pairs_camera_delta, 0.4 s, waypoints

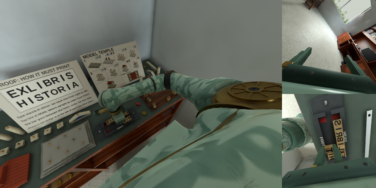R -123 151 546, 1 63 78, -53 -66 54, 25. L -239 770 348, 29 88 -39, -66 -11 -75, 110. Base. Head -38 51. Camera 1381, 0 -63 -78

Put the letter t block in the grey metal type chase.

R: position x=+0 y=+5 z=+6 rotation rx=+0.0 ry=-0.1 rz=+0.1 grip=-9 | L: position x=+0 y=+0 z=+0 | base forward=+0 left=+0 turn_left=+0.0
